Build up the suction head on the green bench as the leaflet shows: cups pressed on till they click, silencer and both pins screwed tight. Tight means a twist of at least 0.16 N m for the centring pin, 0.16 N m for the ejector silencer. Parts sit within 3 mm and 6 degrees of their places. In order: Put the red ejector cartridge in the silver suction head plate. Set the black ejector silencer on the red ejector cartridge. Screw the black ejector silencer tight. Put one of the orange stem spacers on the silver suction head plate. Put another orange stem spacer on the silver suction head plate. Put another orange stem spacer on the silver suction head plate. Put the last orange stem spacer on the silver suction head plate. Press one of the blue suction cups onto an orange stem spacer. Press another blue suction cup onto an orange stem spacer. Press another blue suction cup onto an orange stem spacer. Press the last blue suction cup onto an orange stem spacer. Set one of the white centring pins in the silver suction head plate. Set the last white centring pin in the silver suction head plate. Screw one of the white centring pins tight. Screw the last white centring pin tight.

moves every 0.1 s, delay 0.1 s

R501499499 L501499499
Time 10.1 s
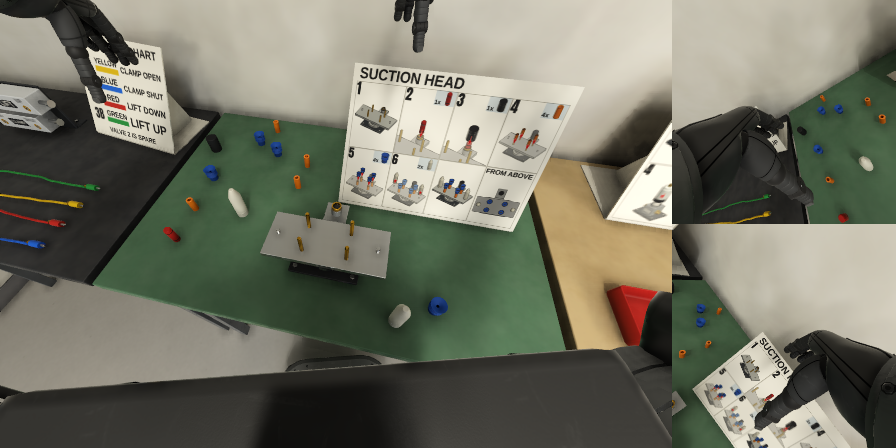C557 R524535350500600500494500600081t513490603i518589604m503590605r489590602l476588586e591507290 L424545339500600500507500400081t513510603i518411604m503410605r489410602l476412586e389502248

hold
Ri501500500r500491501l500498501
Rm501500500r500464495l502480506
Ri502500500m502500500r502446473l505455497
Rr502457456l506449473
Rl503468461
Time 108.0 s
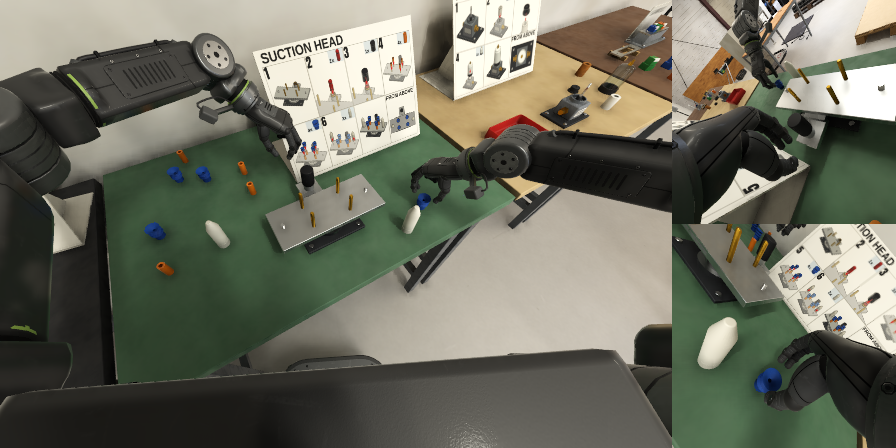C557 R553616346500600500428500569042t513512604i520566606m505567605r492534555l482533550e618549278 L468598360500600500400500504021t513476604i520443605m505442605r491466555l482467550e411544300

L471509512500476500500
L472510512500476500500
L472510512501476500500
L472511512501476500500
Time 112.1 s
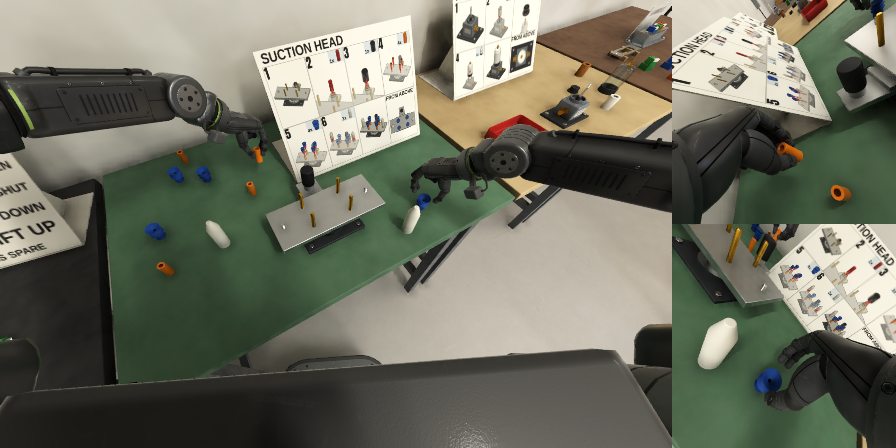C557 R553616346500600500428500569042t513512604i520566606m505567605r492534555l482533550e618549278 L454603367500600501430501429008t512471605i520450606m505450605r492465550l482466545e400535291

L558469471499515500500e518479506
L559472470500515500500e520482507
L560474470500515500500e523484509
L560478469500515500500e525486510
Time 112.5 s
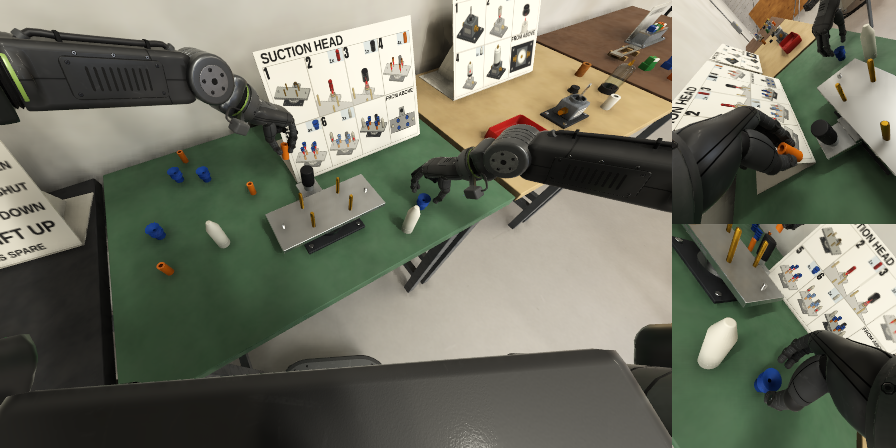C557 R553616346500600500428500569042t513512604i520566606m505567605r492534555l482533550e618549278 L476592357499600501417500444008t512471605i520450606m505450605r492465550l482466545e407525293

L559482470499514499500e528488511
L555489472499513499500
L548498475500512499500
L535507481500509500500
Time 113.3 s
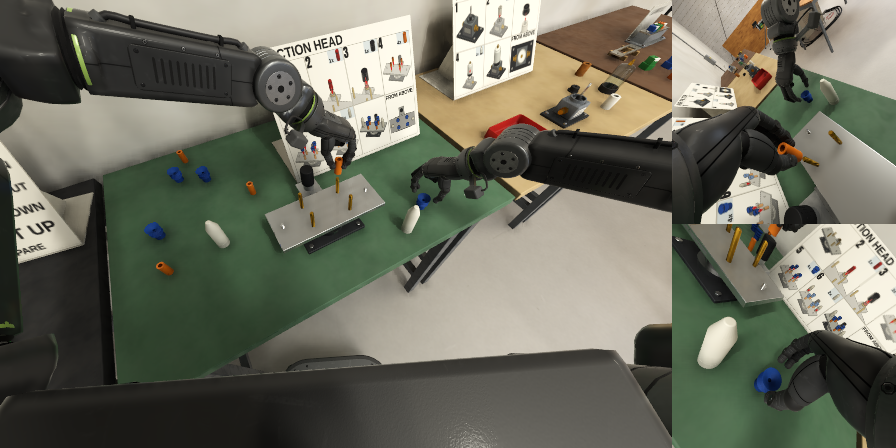C557 R553616346500600500428500569042t513512604i520566606m505567605r492534555l482533550e618549278 L500592345499600500407499463008t512471605i520450606m505450605r492465550l482466545e419523299

hold
hold
hold
L497503498501500497500
L496506497502500494500
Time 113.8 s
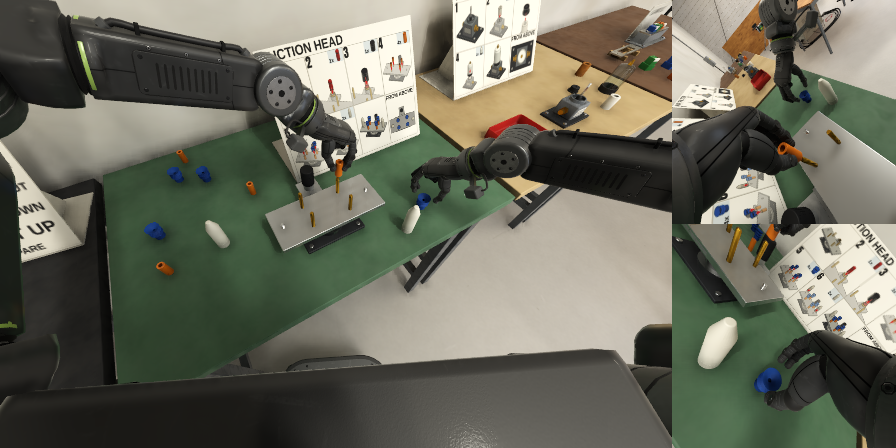C557 R553616346500600500428500569042t513512604i520566606m505567605r492534555l482533550e618549278 L501593345500600500407500463008t512471605i520450606m505450605r492465550l482466545e419524299

L496507497
L497506498
L499505498
L499506498
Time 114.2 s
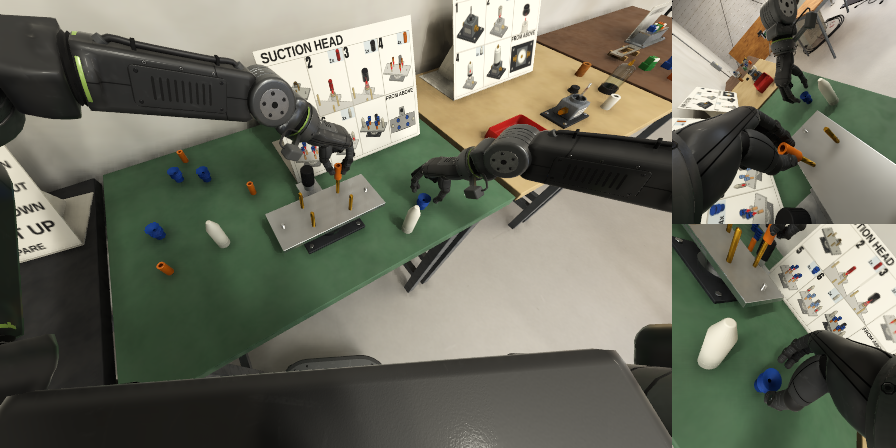C557 R553616346500600500428500569042t513512604i520566606m505567605r492534555l482533550e618549278 L500595344505600502407505463008t512471605i520450606m505450605r492465550l482466545e417526299

hold
hold
hold
hold
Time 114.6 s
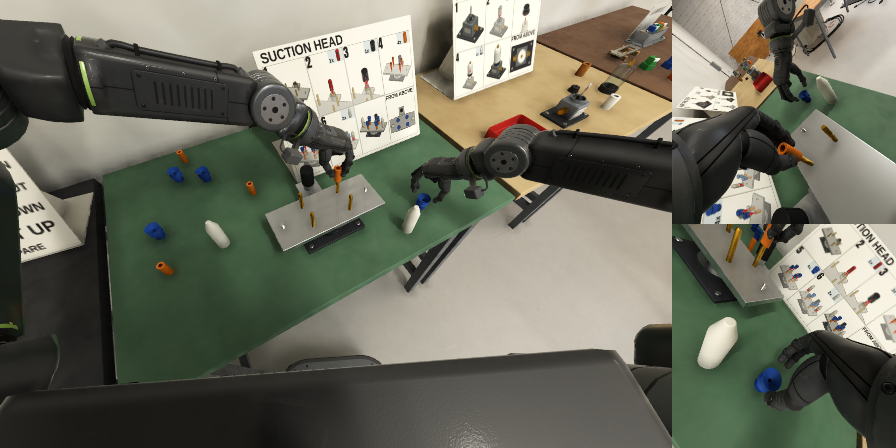C557 R553616346500600500428500569042t513512604i520566606m505567605r492534555l482533550e618549278 L500596344505600502407505464008t512471605i520450606m505450605r492465550l482466545e417527299

L499507499
L499515499e504505504
L499522499
L499523499t500492498m500502500
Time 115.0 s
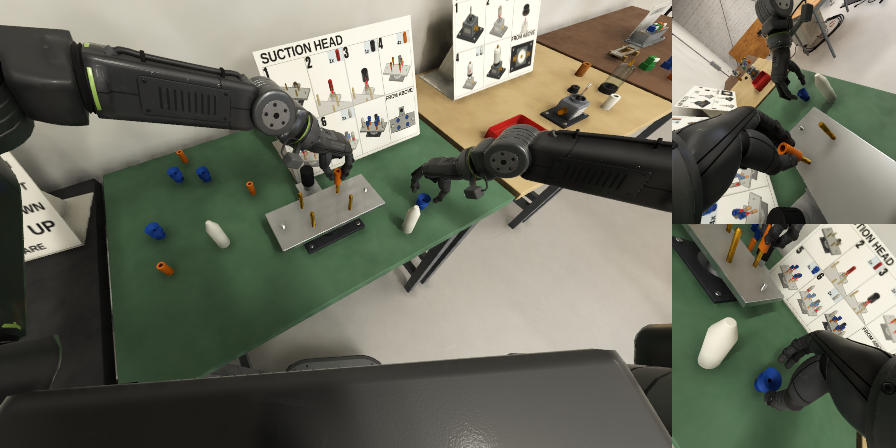C557 R553617346500600500428500569042t513512604i520566606m505567605r492534555l482533550e618549278 L500601344505600502407505464008t512471605i520450606m505450605r492465550l482466545e418529300

L500521499
L499516498t500494498i499503499m500501500
L499509498t501498499i500501499
L499503498t501501500i500499500m500500499
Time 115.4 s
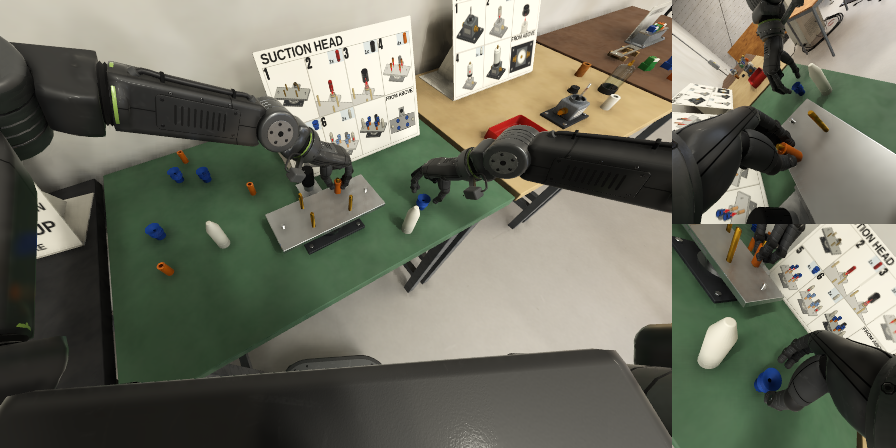C557 R553617346500600500428500569042t513512604i520566606m505567605r492534555l482533550e618549278 L500607344505600502407505464009t512471605i520450606m505450605r492465550l482466545e419531301

Lt501502500i500499500m500499499
L499496499t501502500i500498500m500498499
L499486499t500502500i500497500m500497500
L497474499500499500500t500506500i500495500m500494500r500500501l500500501
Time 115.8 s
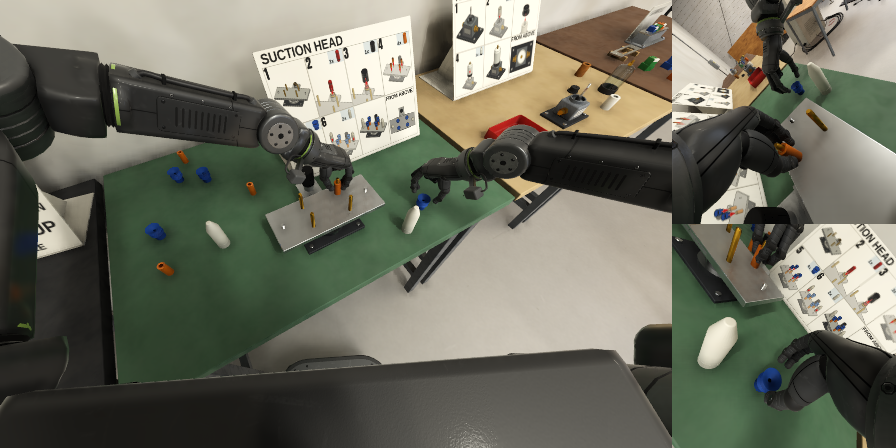C557 R553617346500600500428500569042t513512604i520566606m505567605r492534555l482533550e618549278 L500606344505600502407505464013t512474605i521448605m505448604r492465550l482466545e418531301

L487465502500497500500t500506500i500494500m500494501r500501502
L473463505500494500500t500502500i499499500m500499501r500502503e480483484
L456474509500491501500t500503500i499497500m500497501r500502503l500500501
L442488512499489501500m500498500l500500501
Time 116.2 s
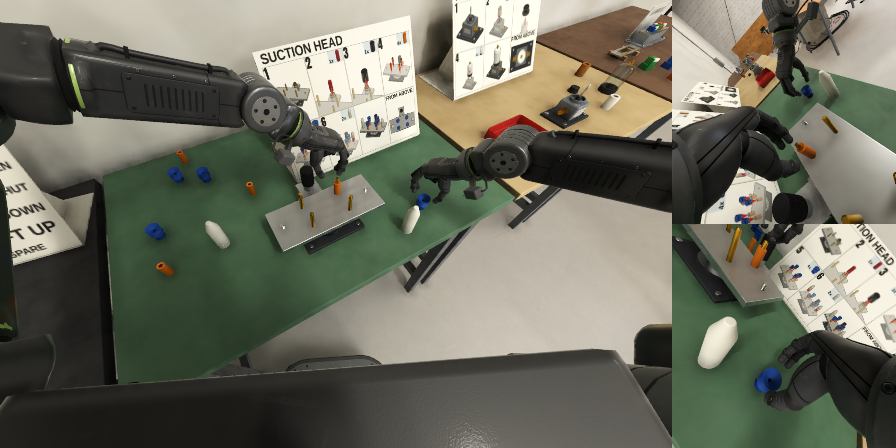C557 R553616346500600500428500569042t513512604i520566606m505567605r492534555l482533550e618549278 L492595346505600502409505458022t512478605i520444606m505443606r492467553l482466546e412525296

L435501514499488502500r500500502l500500501
L432510515499488502500r500499502l500501503e466511481
L433516515499488502500e471513483
L435521515499488502500e472519484
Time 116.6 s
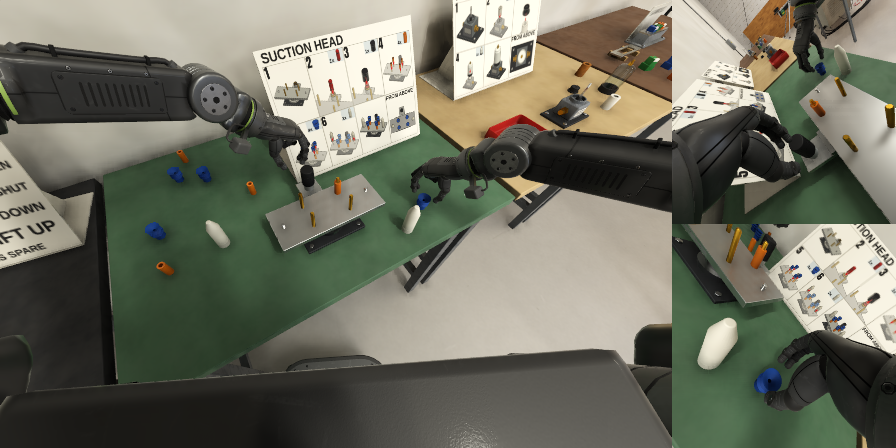C557 R553616346500600500428500569042t513512604i520566606m505567605r492534555l482533550e618549278 L470597351503600502416503446027t512480605i520441606m505441605r492466555l482467549e400528289

L438526514499488502500e475527487
L442530513499488502500l501500501e479525488
L452533510499489502500e486524493
L465534507499491501500e490523495
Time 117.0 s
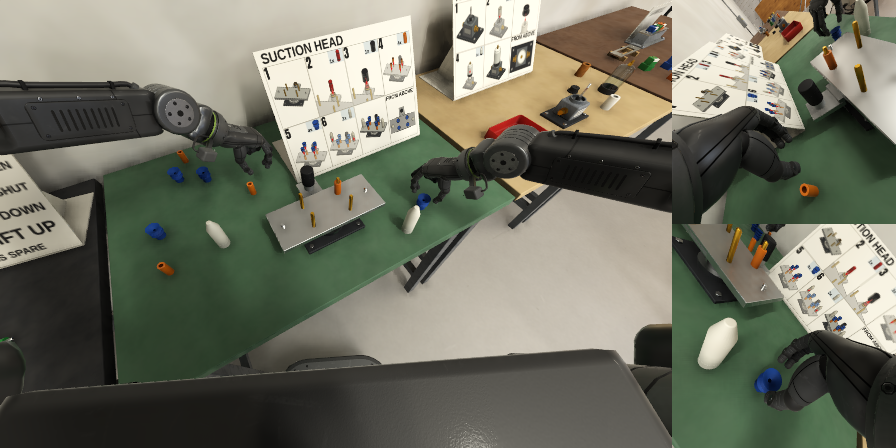C557 R553616346500600500428500569042t513512604i520566606m505567605r492534555l482533550e618549278 L451607356501600500424501434027t512480605i520441606m505441605r492466555l482467550e392536285

L479530504500493501500e495520499
L490524502
L496515500
L499507499
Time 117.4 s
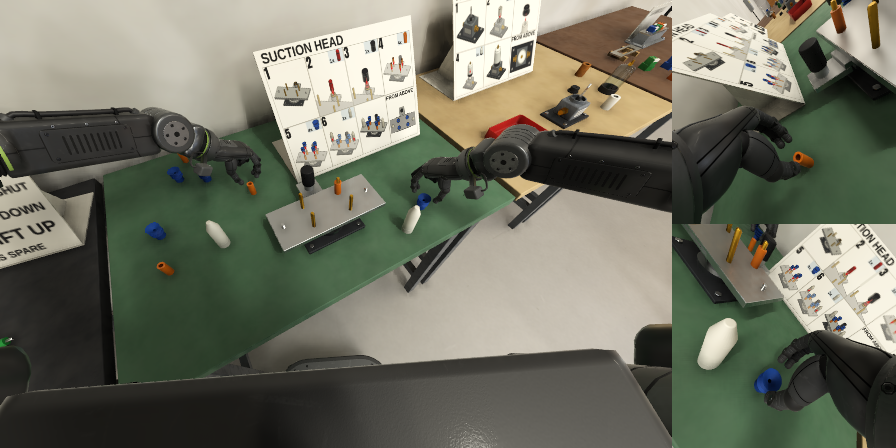C557 R553616346500600500428500569042t513512604i520566606m505567605r492534555l482533550e618549278 L445615357500600500429500430027t512480605i520441606m505441605r492466555l483467550e391541284

hold
hold
hold
L501506499
L501512499t501495500i500504500m500503500
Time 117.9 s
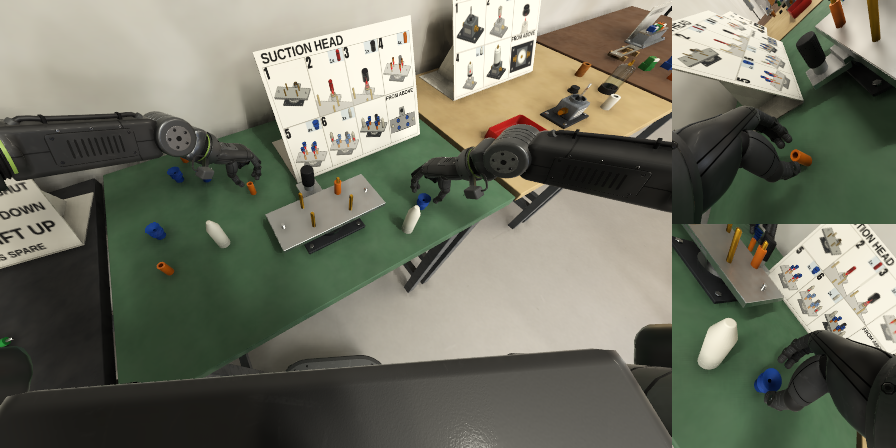C557 R553616346500600500428500569042t513512604i520566606m505567605r492534555l482533550e618549278 L445616357500600500429500430027t512480605i520441606m505441605r492466555l483467550e391542285

L500515499t501493500i500506500m500505500
L500513499i500506500m500505500
L500509498t500494500i500506500m500505500
L500506499t500494500i500506500m500505500
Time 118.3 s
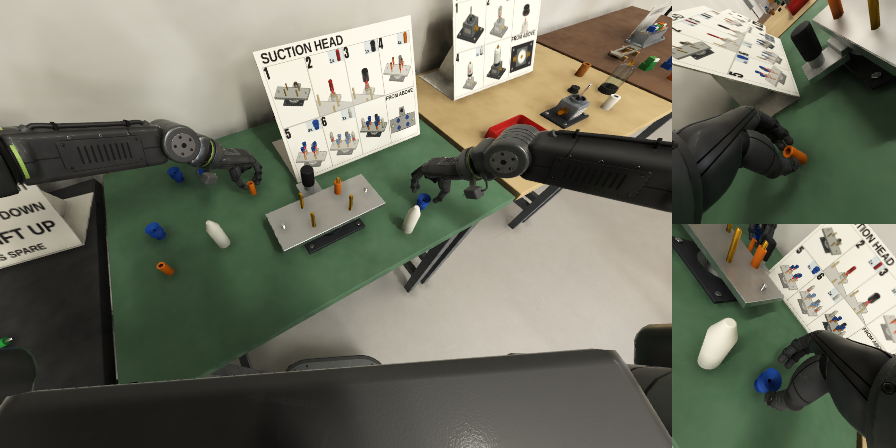C557 R553616346500600500428500569042t513512604i520566606m505567605r492534555l482533550e618549278 L445621357500600500429500430015t513474605i520447606m505446605r492466555l483467550e391545286

Lt500494500i500506500m500505500
L500501499t500499499i500502499m500503500
Lt500493498i500503499m500501499l500500499
Lt501490497m500501499r500500498l500500498
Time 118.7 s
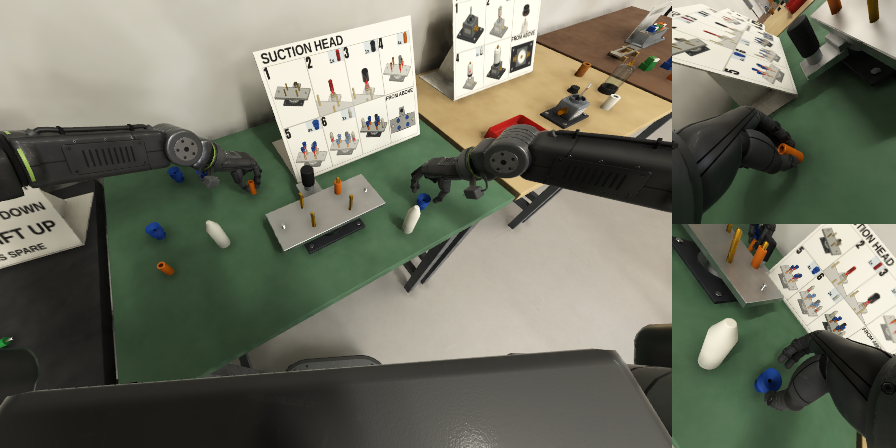C557 R553616346500600500428500569042t513512604i520566606m505567605r492534555l482533550e618549278 L445622358500600500429500430010t513473606i520451606m505449606r492466555l483467550e392545286

Li499504499m500502499
Lm500503499r500500497l500500498
Lt501493498i499505498l500500498
hold
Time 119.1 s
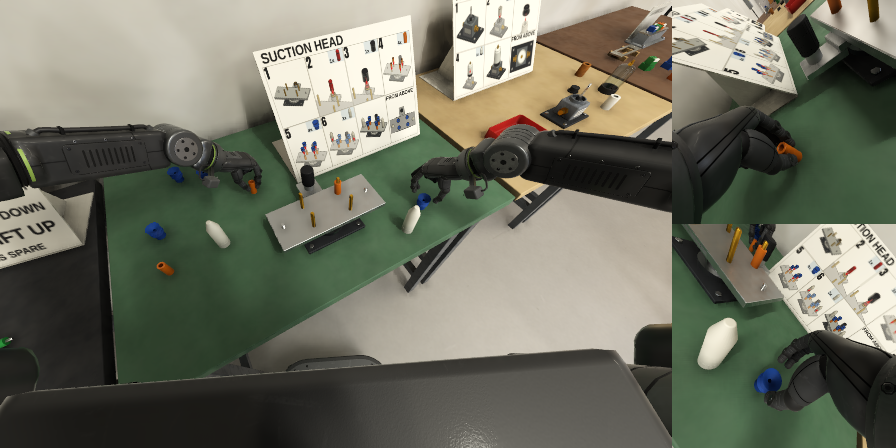C557 R553616346500600500428500569042t513512604i520566606m505567605r492534555l482533550e618549278 L445622357500600500429500430008t513470605i520450606m505449606r492466553l482467548e392545286

L500494499r500500498l500500498
L501484498500501500500
L508472495500504500500
L520462491500507500500e502481499
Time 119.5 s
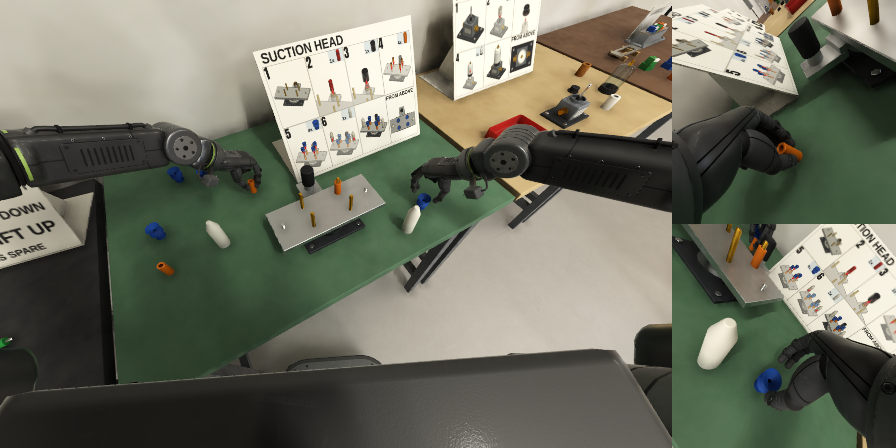C557 R553616346500600500428500569042t513512604i520566606m505567605r492534555l482533550e618549278 L445621357500600500428500430008t513470605i521451606m505449605r492466551l482467546e391545285

L533459486500510500500r499499499l500499499
L543461482500511500500
L550465479500512500500
L553470477499512500500
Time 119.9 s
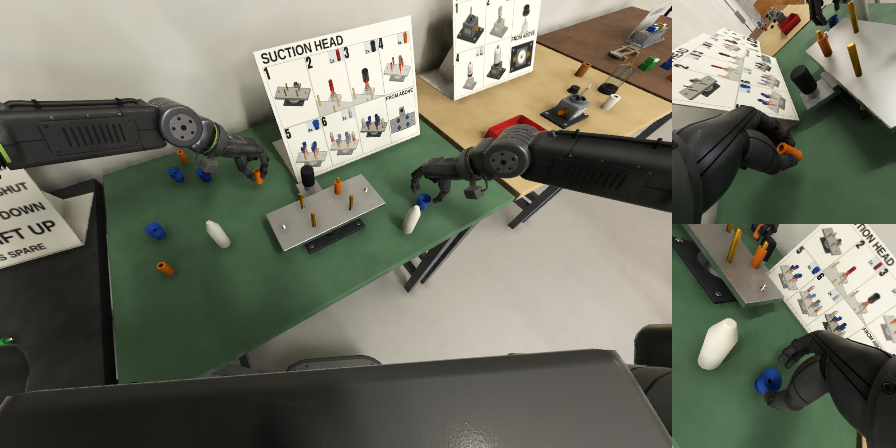C557 R553616346500600500428500569042t513512604i520566606m505567605r492534555l482533550e618549278 L457606353500600501421500439008t513470605i521451606m505449605r491465550l482466545e393536286

L556473476499513500500e522483515
L557476476500513500500e525482516
L558478476500512500500e528483517
L558481475500512499500e531484517
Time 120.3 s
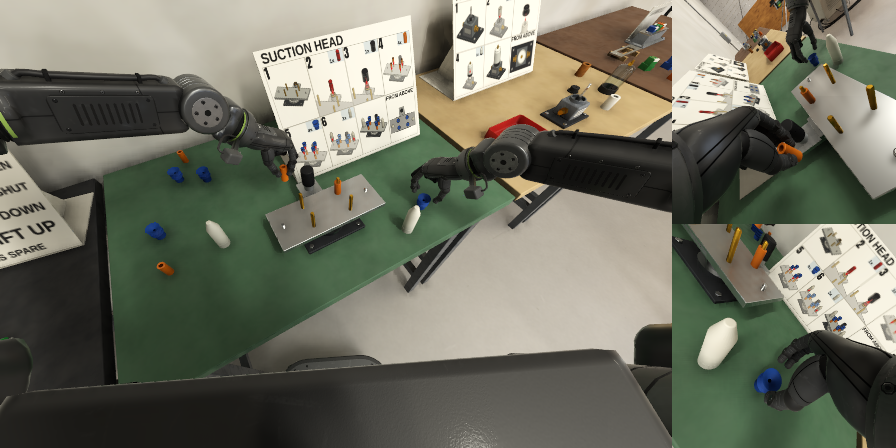C557 R553616346500600500428500569042t513512604i520566606m505567605r492534555l482533550e618549278 L473598346499600500414499450008t513470605i521451605m505449605r491465550l482466545e399532290

L558483475500512499500
L556485476500512499500
L552488478500511500500
L545492480500510500500
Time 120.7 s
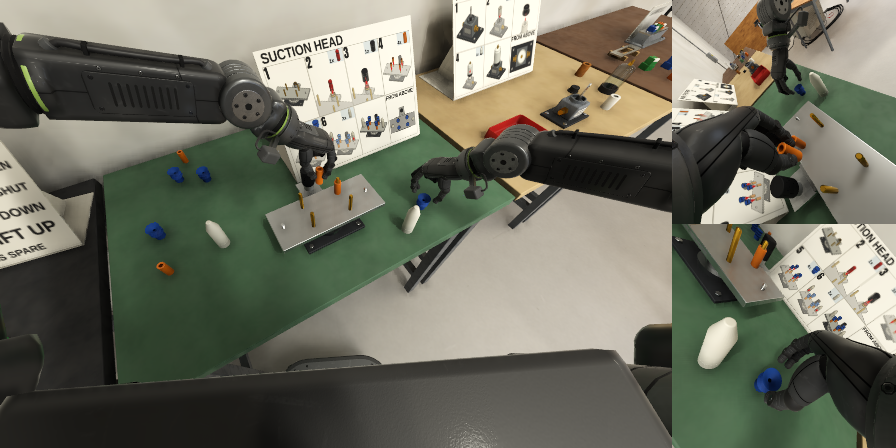C557 R553616346500600500428500569042t513512604i520566606m505567605r492534555l482533550e618549278 L493592339499600500407500462008t513470605i521451605m505449605r491465550l482466545e410526295

L534497484500507499500
L522503489500505499500
L511506493t502493498e511502505
L504506497
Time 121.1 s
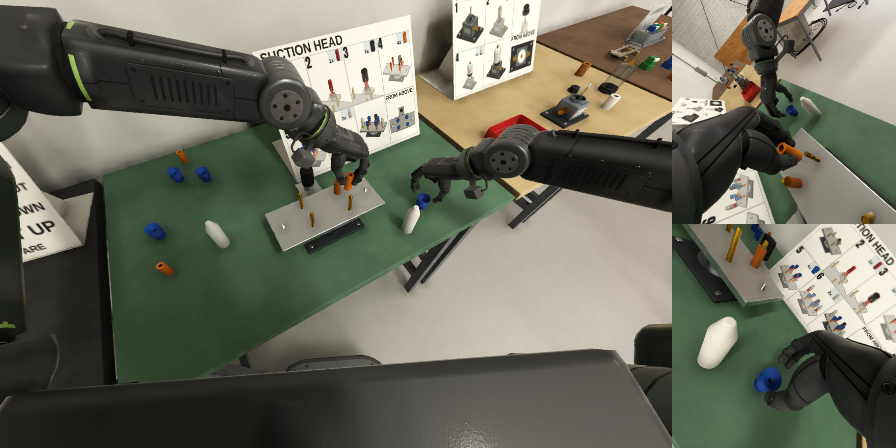C557 R553616346500600500428500569042t513512604i520566606m505567605r492534555l482533550e618549278 L506591333499600500404499471008t513470605i521451605m505449605r491465550l482466545e418525299

L501504498
hold
hold
hold
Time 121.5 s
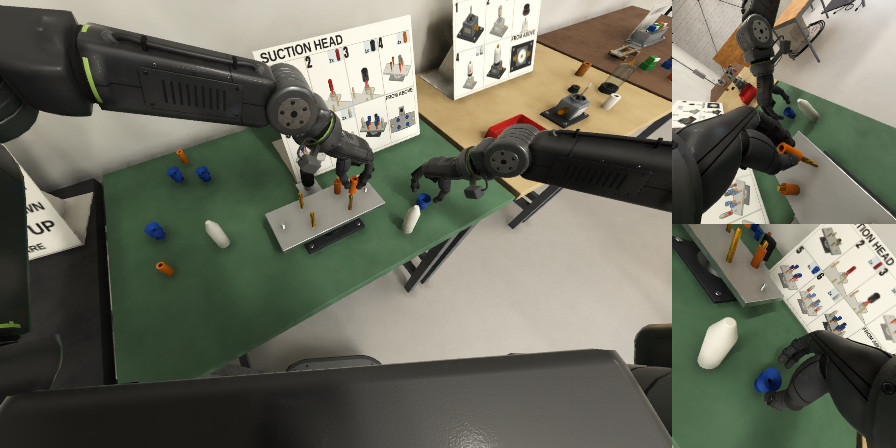C557 R553616346500600500428500569042t513512604i520566606m505567605r492534555l482533550e618549278 L508593333500600500404500472008t513471605i521451606m505449605r491465550l482466545e420525300

L496501497503500496500
L494502495506500493500
L494503495506500493500
L496503496
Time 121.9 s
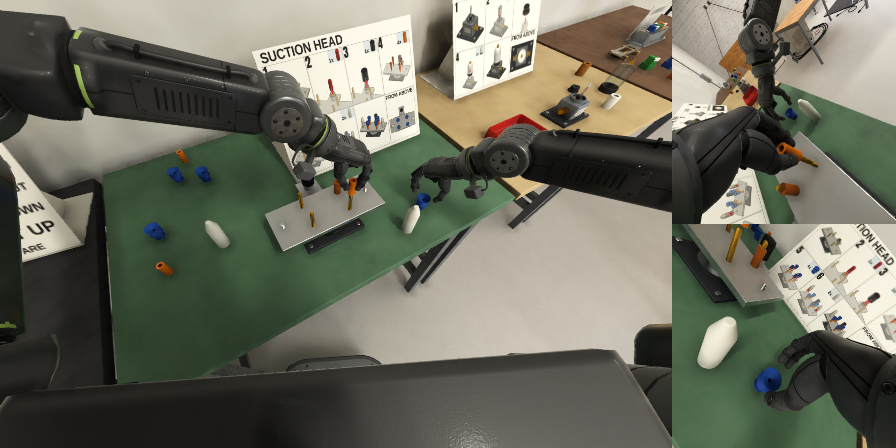C557 R553616346500600500428500569042t513512604i520566606m505567605r492534555l482533550e618549278 L507593332504600504404505472008t513471605i521451606m505449605r491465550l482466545e418525299

L498505498
L500505499
L500506499
L499505499
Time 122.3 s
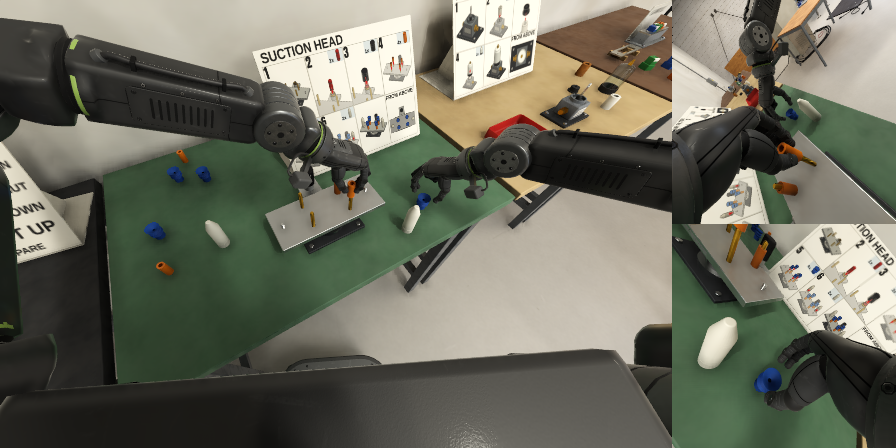C557 R553616346500600500428500569042t513512604i520566606m505567605r492534555l482533550e618549278 L507595332507600506404508473008t513471605i521451606m505449605r491465550l482466545e417526299

L499504498
hold
hold
hold
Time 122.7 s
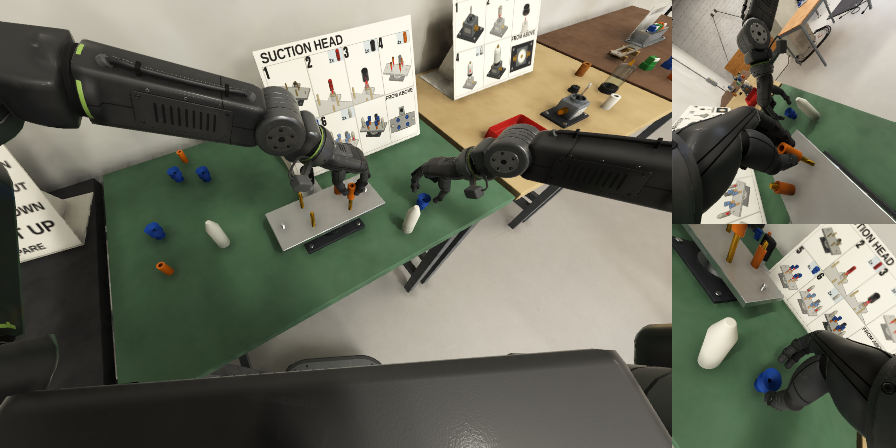C557 R553616346500600500428500569042t513512604i520566606m505567605r492534555l482533550e618549278 L507596332507600506404508473008t513471605i521451606m505449605r491465550l482466545e417526299

L499507499
L499515499
L499522499e506505505
L499524498m500504498e508506506
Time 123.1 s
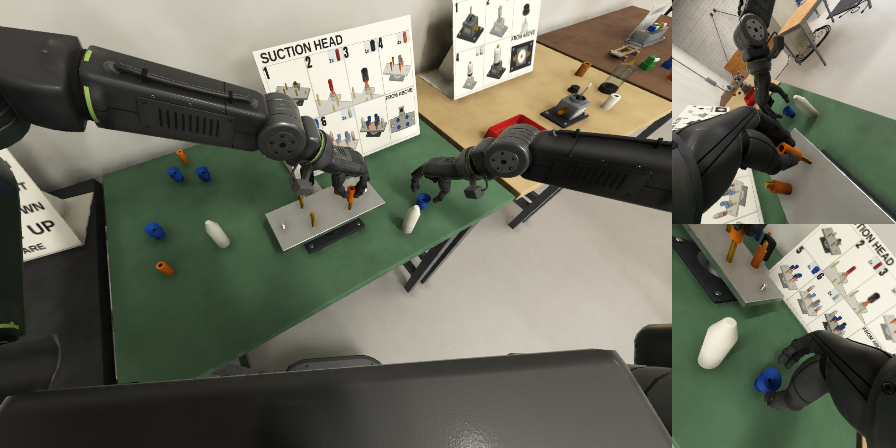C557 R553616346500600500428500569042t513512604i520566606m505567605r492534555l482533550e618549278 L507599332507600506404508473008t513471605i521451606m505449605r491465550l482466545e417527300

L499521498
L499516498t501494498i499504499m500503499
L499509498t500498500i500501500m500501500
Lt500501500i500499500m500499500
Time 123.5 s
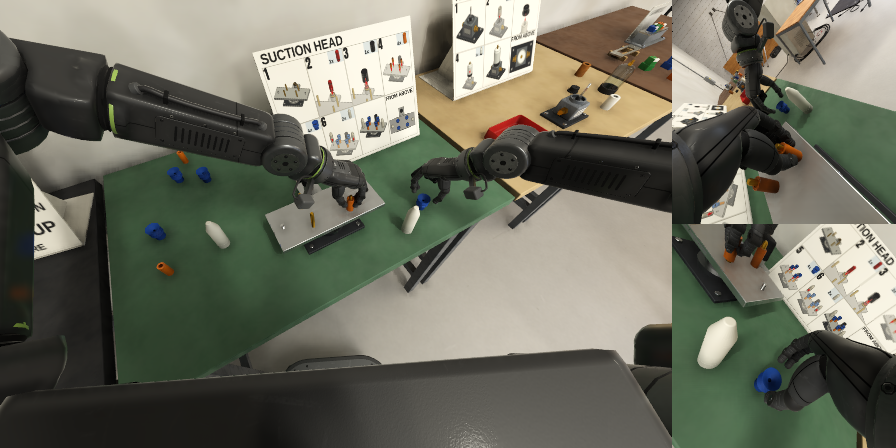C557 R553617346500600500428500569042t513512604i520566606m505567605r492534555l482533550e618549278 L506607332507600506404508473008t513471605i521450606m505449605r491465550l482466545e419529301

L499500499t500501500i500499500m500498500
L499497499t500502500i500498500m500498500
L499487499t500503500i500497500m500497500
L497476499500499500500t500506500i500495500m500495500r500500501l500500501
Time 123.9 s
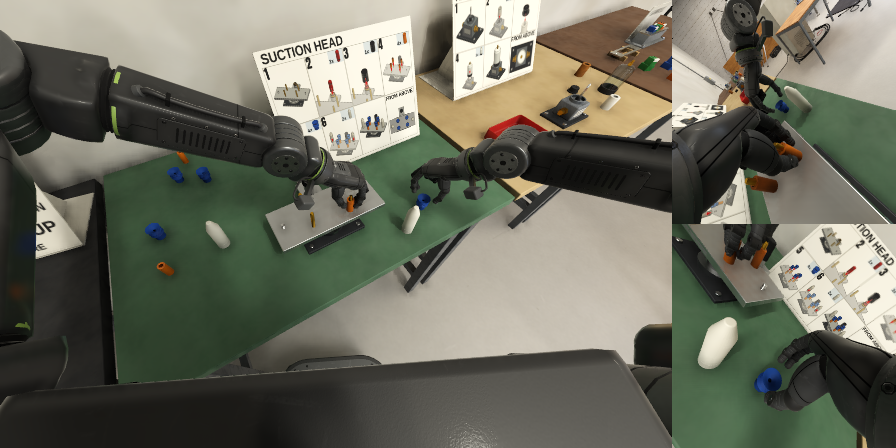C557 R553617346500600500428500569042t513512604i520566606m505567605r492534555l482533550e618549278 L506607332507600506404508473013t513473605i521448606m505447606r491465550l482466545e420529301

L488468504500495500500t500506500i499494500m500495500r500500502l500501502
L475466510500489500500t500501500i499499500m500501500l500501503e480482484
L460475517499484500500t500504500i499496500m500498500r500500502l501501503e475485481
L448487523499480500500l501501502e472488479
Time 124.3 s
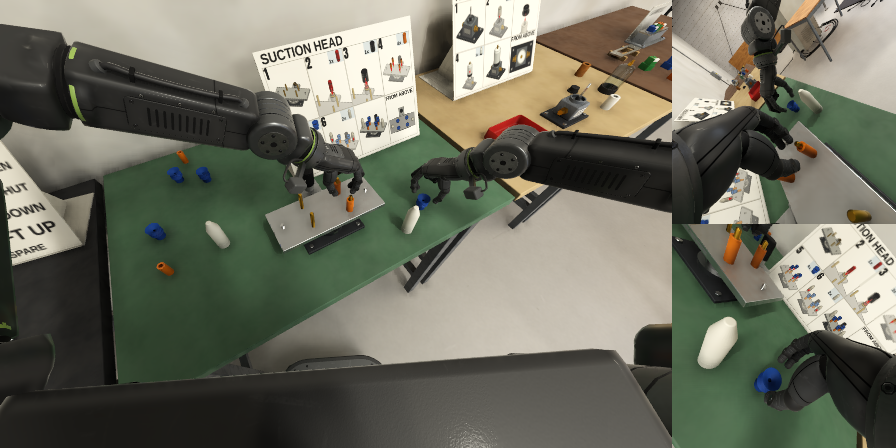C557 R553617346500600500428500569042t513512604i520566606m505567605r492534555l482533550e618549278 L501597334506600507407508465021t513477605i520444606m505443606r491466552l482467547e415525298

L441497527498477500500r500500502l501500502e467501480
L439502528498476500500e466511482
L439505528499476500500r500500502e465520483
L438507528499476501500l500500501e470519484
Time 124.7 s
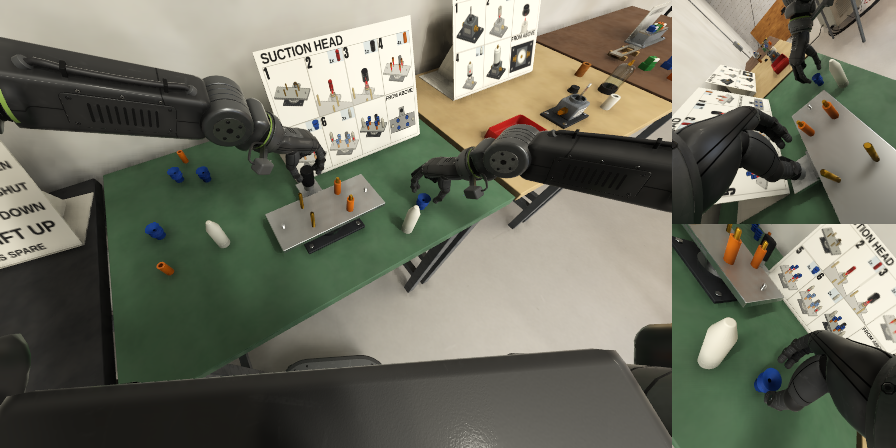C557 R553616346500600500428500569042t513512604i520566606m505567605r492534555l482533550e618549278 L480596345505600506421507439028t513481605i520440606m505441605r491466554l482467549e401526290

L439507528499477501500e475517485
L439508528499477501500r500501501e477520486
L439509528499476501500
L439510528499476501500
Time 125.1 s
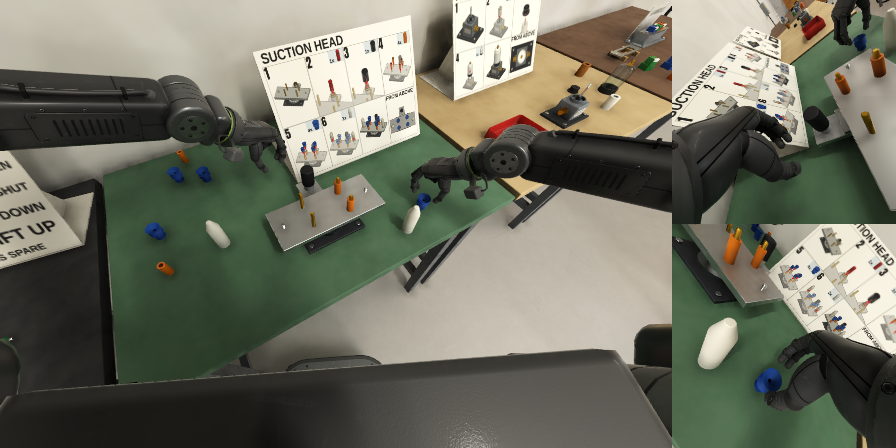C557 R553616346500600500428500569042t513512604i520566606m505567605r492534555l482533550e618549278 L462598353503600505437506422028t513481605i520440606m505441606r492466555l482467550e395530285

L439510528499476501500
L440510528499476500500
L440510528499476500500e493517497
L440511528499476501500e496515499
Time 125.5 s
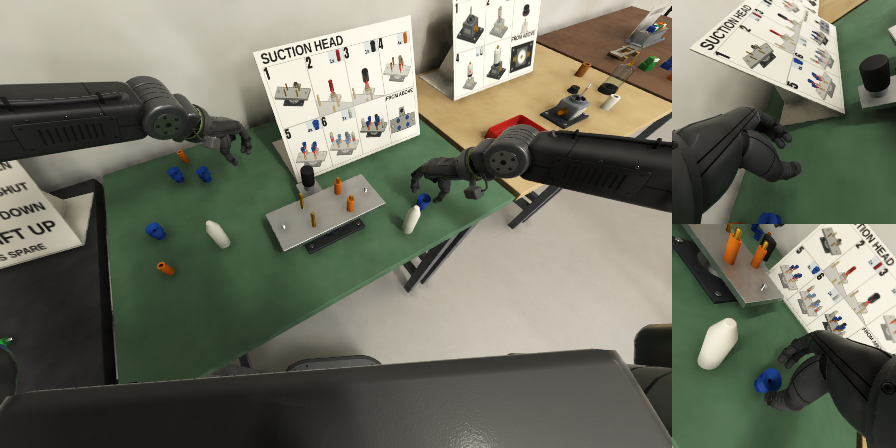C557 R553616346500600500428500569042t513512604i520566606m505567605r492534555l482533550e618549278 L441602363502600504462504408028t513481605i520440606m505441606r492467556l482467550e390535282

L439512528499476501500e500513503
L439512528499476501500e504510507
L440512528499476501500e507510510
L441513528499477501500e511510514
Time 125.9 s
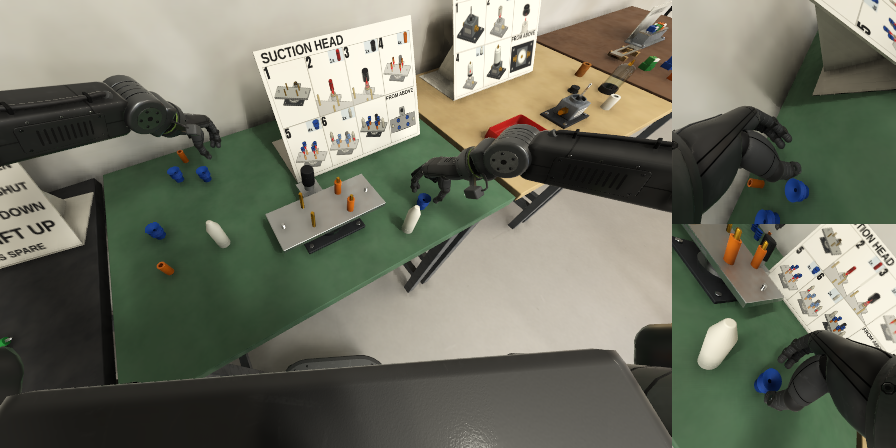C557 R553616346500600500428500569042t513512604i520566606m505567605r492534555l482533550e618549278 L418606374501600502493502400028t513481605i520440606m505441606r492467556l482467550e389540283

L442513527499477501500
L444514527499478501500
L450514524500479501500
L458513520500482501500
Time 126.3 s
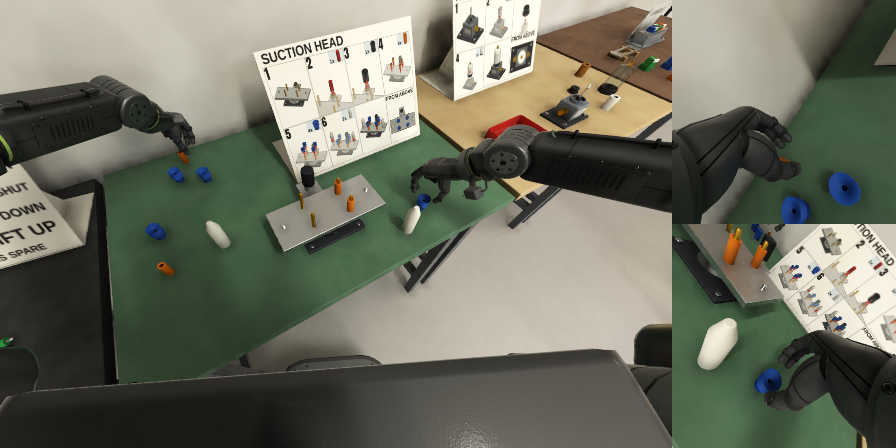C557 R553617346500600500428500569042t513512604i520566606m505567605r492534555l482533550e618549278 L401611382501600500516500401028t513481605i520440606m505441605r492467556l482467550e393544287

L471514513500488501500
L484514507500493501500
L493510503501496501500
L498505501
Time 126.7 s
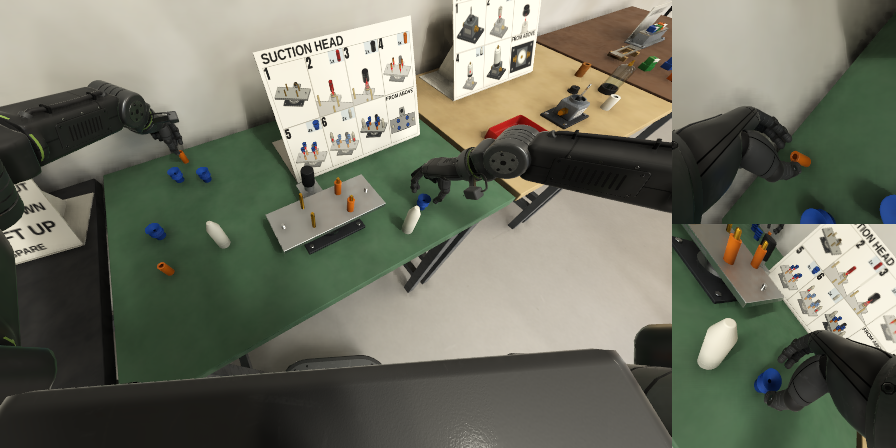C557 R553617346500600500428500569042t513512604i520566606m505567605r492534555l482533550e618549278 L391616387500600499530499405028t513481605i520440606m505441606r492467556l482467550e398551292

hold
hold
hold
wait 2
L502499499
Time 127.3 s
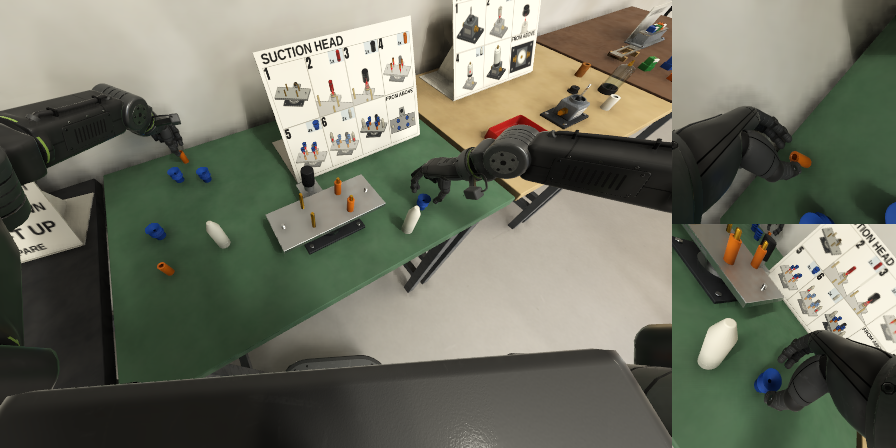C557 R553617346500600500428500569042t513512604i520566606m505567605r492534555l482533550e618549278 L390617387500600500531500405028t513481605i520440606m505441606r492467556l482467550e398551292

hold
hold
hold
hold
L500505498
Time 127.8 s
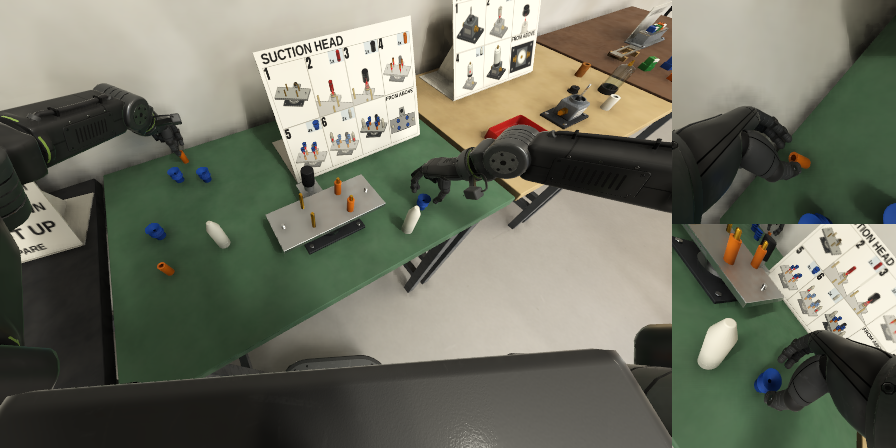C557 R553617346500600500428500569042t513512604i520566606m505567605r492534555l482533550e618549278 L391617387500600500531500405028t513481605i520440606m505441605r492467556l482467550e399551292

L500511498t500495500i500505500m500503500
L500514498t500493500i500507500m500506500
L500513498t500493499i500507499
L500509498t500493499i500507499m500506499
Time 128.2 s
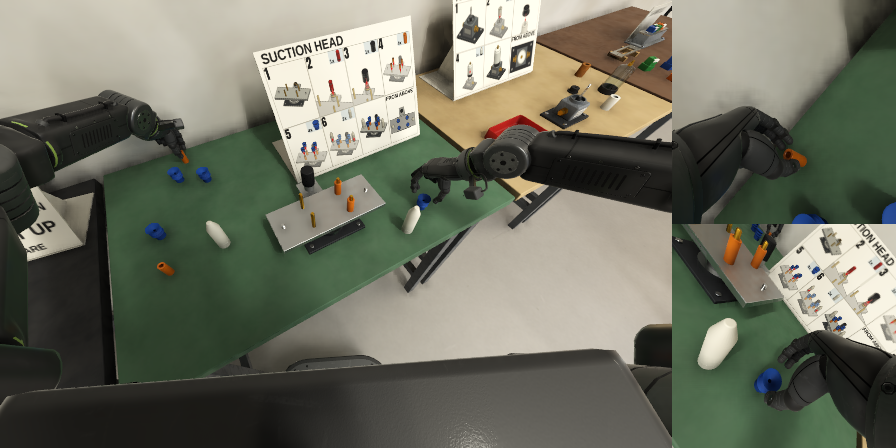C557 R553617346500600500428500569042t513512604i520566606m505567605r492534555l482533550e618549278 L391620387500600500531500405018t513476605i520445606m505445606r492467556l482467550e399553293

L500506498t500494500i500506500m500506500
Lt500496500m500505500
Lt500498499i500500499m500500499
Lt501493497i499501498m500501498r500499498l500500499
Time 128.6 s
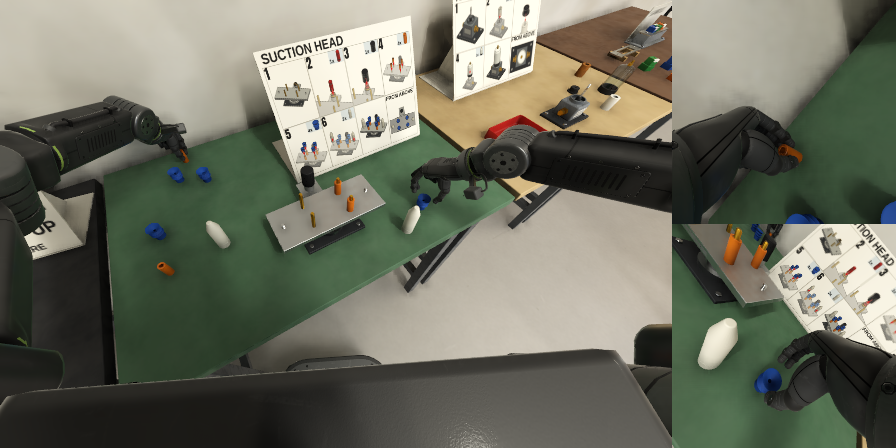C557 R553617346500600500428500569042t513512604i520566606m505567605r492534555l482533550e618549278 L391622387500600500530500405010t513473605i520451606m505450606r492467556l482467550e399554293

Lt500494498i500501499r500500497l500500498
Li500503500m500503500
Lr500500498l501500498
Lm500503499r500500498l501500498
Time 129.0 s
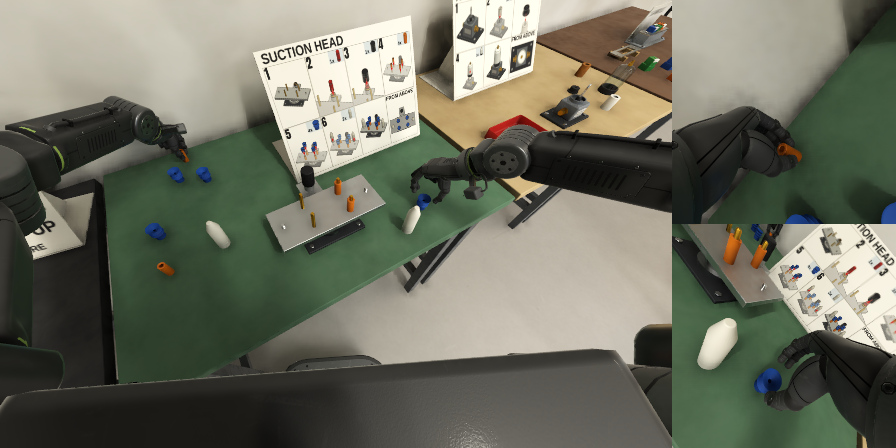C557 R553617346500600500428500569042t513512604i520566606m505567605r492534555l482533550e618549278 L391622387500600500531500405009t513471604i520450605m505449605r492466553l482467548e400554293

hold
L501494498500501500500
L503485497500503500500
Re498500502 L512476492500507500500e490481493
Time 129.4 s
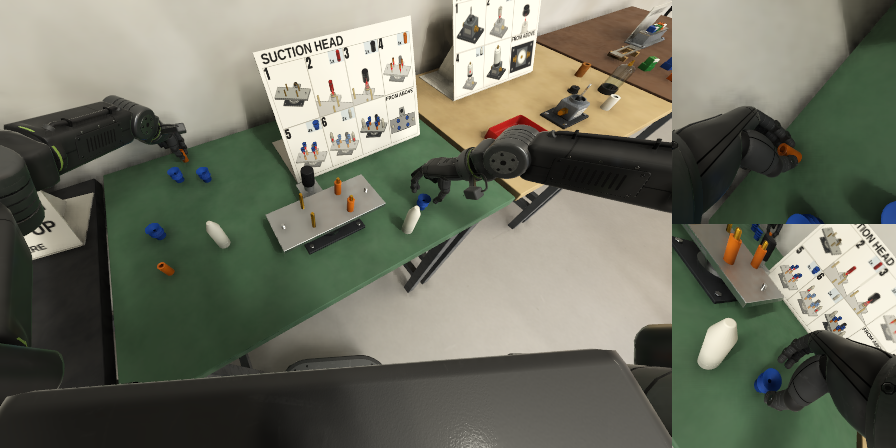C557 R553617346500600500428500569042t513512604i520566606m505567605r492534555l482533550e618549278 L391621387500600500529500404009t513472604i520451606m506449605r492467551l482467547e399553292

L526471483500513500500r500499499l500499499
L539470475500517500500
L548472470500520500500t501494498i499503499
L552475468499522499500r500499499l500500499
